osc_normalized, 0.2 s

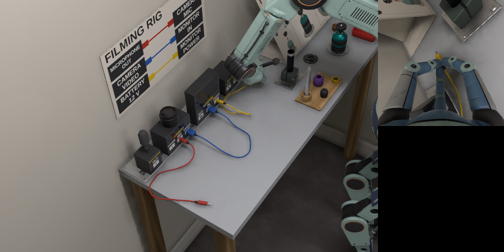R 466 -128 40, -12 -70 -71, 12 70 -71, 5, tips 0 -9 144, 10 4 146, -11 4 145. Base. Camera 233 1287 1309, 24 -64 -73, -96 -25 -9

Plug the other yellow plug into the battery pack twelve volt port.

[0.001, 0.005, 0.040, 0.000, 0.000, 0.000, 1.00, 0.000, 0.000, 0.000, 0.000, 0.000, 0.000, 0.000, 0.000, 0.000, 0.000, 0.000, 0.000]
